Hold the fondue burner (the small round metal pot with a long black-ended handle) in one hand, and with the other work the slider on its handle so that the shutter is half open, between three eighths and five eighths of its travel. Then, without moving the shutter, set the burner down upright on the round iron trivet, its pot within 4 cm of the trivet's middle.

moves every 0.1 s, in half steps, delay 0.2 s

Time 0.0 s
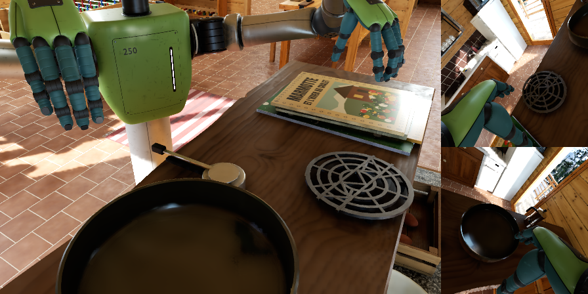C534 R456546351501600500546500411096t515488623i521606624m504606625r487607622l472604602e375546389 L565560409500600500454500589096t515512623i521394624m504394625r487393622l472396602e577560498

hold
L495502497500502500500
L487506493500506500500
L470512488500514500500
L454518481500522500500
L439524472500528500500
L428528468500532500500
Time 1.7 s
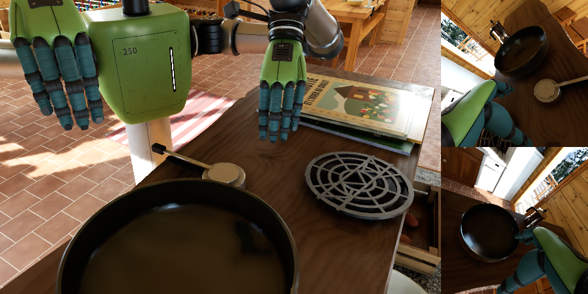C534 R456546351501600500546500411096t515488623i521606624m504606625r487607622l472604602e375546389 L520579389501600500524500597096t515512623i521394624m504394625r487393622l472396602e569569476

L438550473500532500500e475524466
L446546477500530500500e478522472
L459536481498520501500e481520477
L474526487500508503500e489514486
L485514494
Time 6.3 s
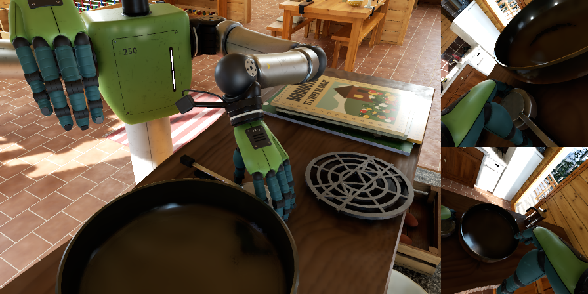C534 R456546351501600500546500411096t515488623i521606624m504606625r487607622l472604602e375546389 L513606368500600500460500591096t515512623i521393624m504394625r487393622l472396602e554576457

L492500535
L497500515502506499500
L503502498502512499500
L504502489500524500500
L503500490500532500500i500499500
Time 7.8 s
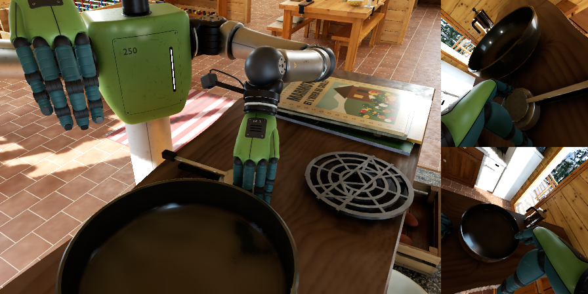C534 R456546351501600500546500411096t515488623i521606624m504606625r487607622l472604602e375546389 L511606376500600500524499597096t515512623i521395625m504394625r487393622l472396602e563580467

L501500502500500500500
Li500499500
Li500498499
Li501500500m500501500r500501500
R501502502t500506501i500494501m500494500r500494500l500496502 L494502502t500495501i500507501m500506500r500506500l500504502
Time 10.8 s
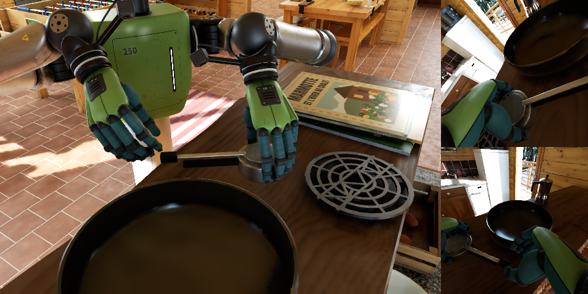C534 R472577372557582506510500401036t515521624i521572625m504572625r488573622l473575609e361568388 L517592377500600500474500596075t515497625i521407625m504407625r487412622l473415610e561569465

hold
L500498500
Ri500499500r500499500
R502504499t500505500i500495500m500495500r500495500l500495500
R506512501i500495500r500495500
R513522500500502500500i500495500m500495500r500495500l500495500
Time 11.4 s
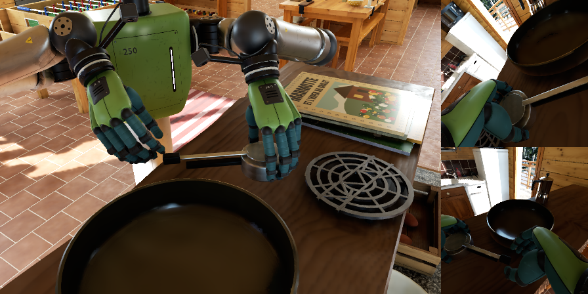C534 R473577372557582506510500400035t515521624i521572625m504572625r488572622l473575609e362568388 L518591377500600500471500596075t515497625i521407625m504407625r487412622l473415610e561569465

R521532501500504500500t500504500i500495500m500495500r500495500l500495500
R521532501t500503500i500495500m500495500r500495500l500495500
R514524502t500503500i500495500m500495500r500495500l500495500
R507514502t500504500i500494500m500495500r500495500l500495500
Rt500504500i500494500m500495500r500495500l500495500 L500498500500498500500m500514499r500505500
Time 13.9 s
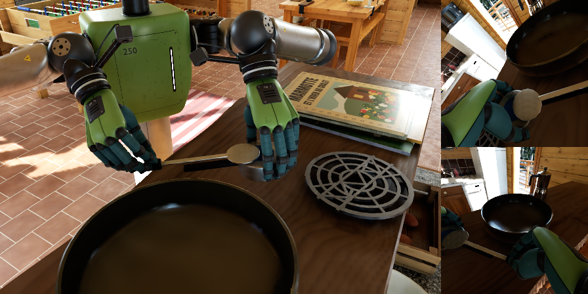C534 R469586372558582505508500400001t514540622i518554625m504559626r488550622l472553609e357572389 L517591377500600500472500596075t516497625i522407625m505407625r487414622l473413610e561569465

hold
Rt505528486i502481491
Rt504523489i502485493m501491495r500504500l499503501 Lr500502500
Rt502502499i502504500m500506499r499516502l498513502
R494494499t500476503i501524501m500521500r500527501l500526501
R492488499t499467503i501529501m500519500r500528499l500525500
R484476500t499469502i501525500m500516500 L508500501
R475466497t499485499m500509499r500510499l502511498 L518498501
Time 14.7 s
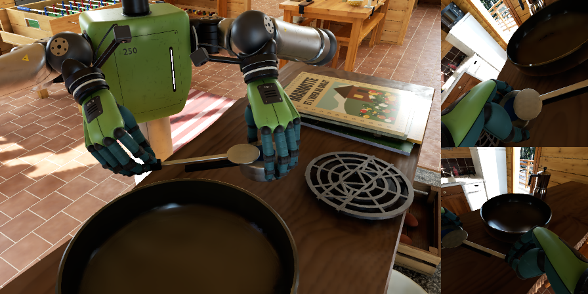C534 R468585372557582505508500400009t516539622i520560625m504566626r487565623l470566611e356572390 L518591377500600500471500596075t516497625i522407625m504407625r487414622l473413610e561569465

R465450497t500496499 L541498500
R459440497r500502500 L564498500
R459442497 L585500501t501461495r501501500
R462448497 L599498503e530504540
R473462498 L604498502e527502540
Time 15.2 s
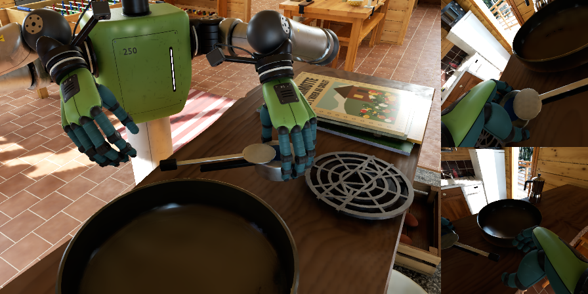C534 R461574371557582505508500400060t515509624i521585625m504584625r487585622l473586609e351568393 L527591377500600500470500596075t516497625i521407625m504407625r487414622l473412610e564570469

R483476498 L604498502e522502534
R490486497 L602506500
L597516500
L574528503
L542538502
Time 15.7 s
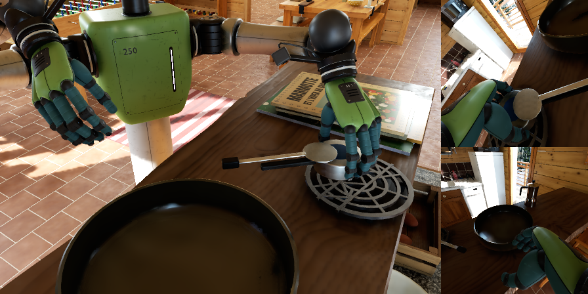C534 R454565371557582505508500400060t515509624i521585625m504585625r487585622l473587609e348566395 L554592377500600500470500596075t516497625i521407625m504407625r488414622l473412610e570571478

L518534501
L507526499
L502512499
hold
hold
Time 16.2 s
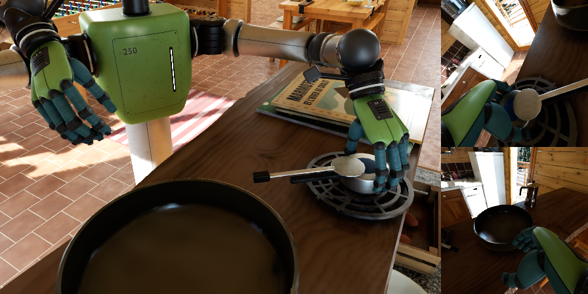C534 R454565371557582505508500400060t515509624i521585625m504585625r487585622l473587609e348566395 L566600377500600500470500596075t516497625i521407625m504407625r488414622l473412610e572576482

Lt500472498i499518500m500509500l500499500
Lt500492500i500505500m500503500r500501500
Lt500501500i500499500m500499500r500499500
L500498500t500501500i500499500m500499500r500498500l500499500
L498490501t500501500i500498500m500498500r500497500l500498499
L498476501t500501500i500498500m500497500r500497500l500498499
L498456504t500506500i500494500m500494500r500492500l500492497
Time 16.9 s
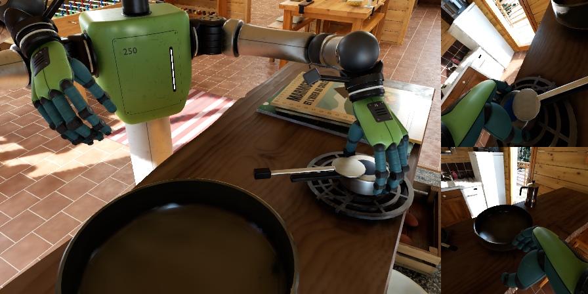C534 R454565371557582505508500400060t515509624i521585625m504585625r487585622l473587609e348566395 L566600377500600500470500596079t515500625i521405625m504406625r488413622l473411609e572576482

L496436508t500511499i500490499m500489500r500484500l499484493e499466498
L489420519t500510499r500487500e500458503
L484416528r500491499l499491495e501458507
L483424534r500495499
L485436535t500501500l499497498
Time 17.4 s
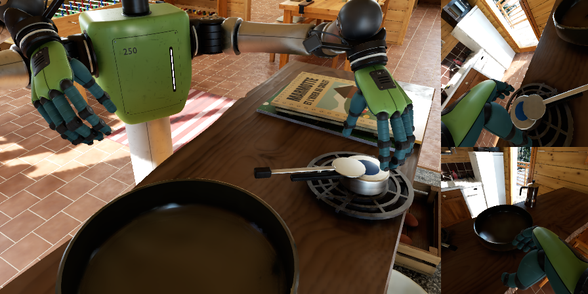C534 R454565371557582505508500400060t515509624i521585625m504585625r487585622l473587609e348566395 L564585380500600500470500596096t515510624i521394624m504395626r487397622l473399604e572570481

L487458528r500498500
L491478517
L496490508
hold
hold
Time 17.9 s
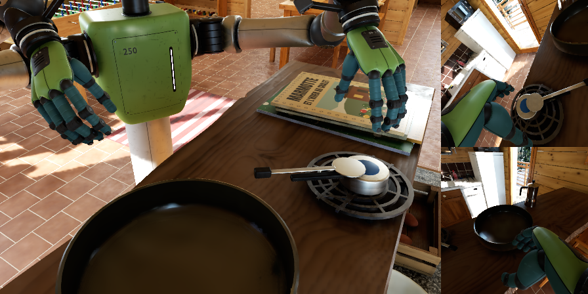C534 R454565371557582505508500400060t515509624i521585625m504585625r487585622l473587609e348566395 L561572387500600500470500595096t515512623i521394624m504394625r487393621l473399604e572563484

hold
hold
hold
hold
hold
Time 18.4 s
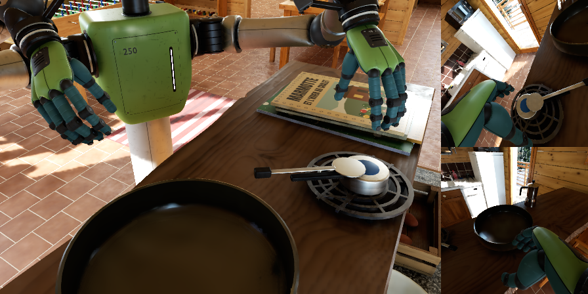C534 R454565371557582505508500400060t515509624i521585625m504585625r487585622l473587609e348566395 L561572388500600500470500596096t515512623i521394624m504394625r487393621l473399604e572563484

hold
hold
hold
hold
hold
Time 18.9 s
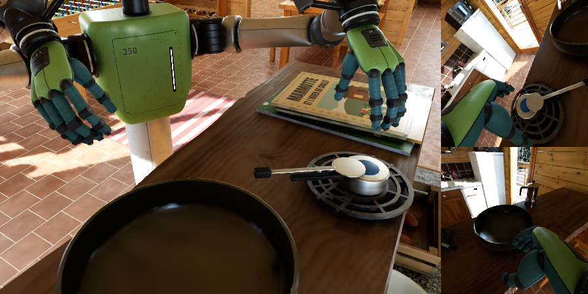C534 R454565371557582505508500400060t515509624i521585625m504585625r487585622l473587609e348566395 L561572388500600500470500596096t515512623i521394624m504394625r487393621l473399604e572563484

done
